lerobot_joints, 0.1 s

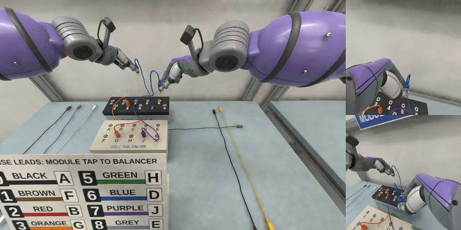R joints 122 42 -94 115 -111 44 -86, 498 37 292, -8 64 -77, 99 12 -1, 1, tips 15 36 124, 16 59 125, 7 44 63, -10 42 56. L joints 129 52 -107 101 64 -45 103, 630 158 291, 28 -58 -77, -90 -44 0, 2, tips 16 -34 124, 16 -56 125, 6 -45 63, -10 -43 56. Torso joints 470. Base. Head 0 46. Camera 149 1 510, 70 0 -72, 0 -100 0
{"right_j1.pos": 121.9, "right_j2.pos": 41.8, "right_j3.pos": -94.3, "right_j4.pos": 115.4, "right_j5.pos": -111.4, "right_j6.pos": 44.1, "right_j7.pos": -86.3, "right_grip.pos": 1, "right_thumb_x.pos": 15.2, "right_thumb_y.pos": 35.9, "right_thumb_z.pos": 124.0, "right_index_x.pos": 15.8, "right_index_y.pos": 58.6, "right_index_z.pos": 124.9, "right_middle_x.pos": 6.7, "right_middle_y.pos": 44.3, "right_middle_z.pos": 62.6, "right_ring_x.pos": -10.0, "right_ring_y.pos": 42.5, "right_ring_z.pos": 55.6, "left_j1.pos": 129.4, "left_j2.pos": 52.2, "left_j3.pos": -106.8, "left_j4.pos": 100.5, "left_j5.pos": 64.0, "left_j6.pos": -44.6, "left_j7.pos": 103.2, "left_grip.pos": 2, "left_thumb_x.pos": 15.7, "left_thumb_y.pos": -33.7, "left_thumb_z.pos": 124.1, "left_index_x.pos": 16.0, "left_index_y.pos": -56.5, "left_index_z.pos": 125.3, "left_middle_x.pos": 6.3, "left_middle_y.pos": -45.5, "left_middle_z.pos": 62.8, "left_ring_x.pos": -9.9, "left_ring_y.pos": -42.6, "left_ring_z.pos": 55.9, "t1.pos": 469.9, "forward.pos": 0.0, "left.pos": 0.0, "turn_left.pos": 0.0, "pan.pos": 0.1, "tilt.pos": 45.8}

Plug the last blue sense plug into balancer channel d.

{"right_j1.pos": 121.9, "right_j2.pos": 42.0, "right_j3.pos": -94.3, "right_j4.pos": 115.7, "right_j5.pos": -111.4, "right_j6.pos": 44.0, "right_j7.pos": -86.3, "right_grip.pos": 0, "right_thumb_x.pos": 16.9, "right_thumb_y.pos": 49.4, "right_thumb_z.pos": 119.5, "right_index_x.pos": 17.7, "right_index_y.pos": 46.5, "right_index_z.pos": 120.5, "right_middle_x.pos": 6.6, "right_middle_y.pos": 44.3, "right_middle_z.pos": 62.5, "right_ring_x.pos": -10.0, "right_ring_y.pos": 42.5, "right_ring_z.pos": 55.5, "left_j1.pos": 129.5, "left_j2.pos": 52.2, "left_j3.pos": -106.7, "left_j4.pos": 100.7, "left_j5.pos": 63.8, "left_j6.pos": -44.8, "left_j7.pos": 103.5, "left_grip.pos": 0, "left_thumb_x.pos": 16.9, "left_thumb_y.pos": -46.0, "left_thumb_z.pos": 120.6, "left_index_x.pos": 17.9, "left_index_y.pos": -43.0, "left_index_z.pos": 120.3, "left_middle_x.pos": 6.3, "left_middle_y.pos": -45.5, "left_middle_z.pos": 62.8, "left_ring_x.pos": -9.9, "left_ring_y.pos": -42.7, "left_ring_z.pos": 55.8, "t1.pos": 469.9, "forward.pos": 11.1, "left.pos": 15.1, "turn_left.pos": 0.7, "pan.pos": 0.1, "tilt.pos": 45.8}
